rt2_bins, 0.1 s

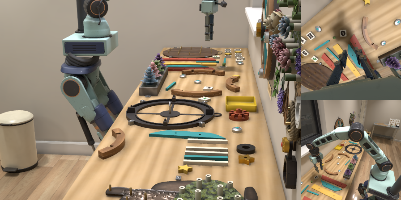R 580 150 975, -2 0 -100, -29 -96 1, 30. Base. Camera 631 -2286 1368, -14 95 -29, 99 14 -3

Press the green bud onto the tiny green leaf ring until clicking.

0 142 140 125 128 126 129 199 128 128 128
